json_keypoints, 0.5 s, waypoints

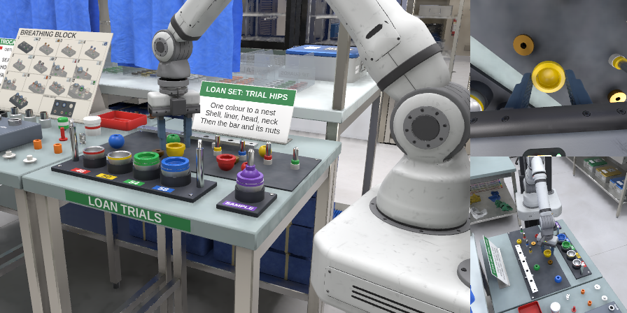R 616 19 44, 0 0 -100, -51 -86 0, 47. Camera -105 752 359, 57 -76 -32, -80 -60 2
{"arm": {"points": [615.8, 19.2, 163.7, 633.0, 47.9, 43.7, 599.0, -9.8, 43.7]}}

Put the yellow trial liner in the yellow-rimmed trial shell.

{"arm": {"points": [641.7, 101.0, 213.7, 657.4, 127.4, 93.7, 626.4, 74.7, 93.6]}}
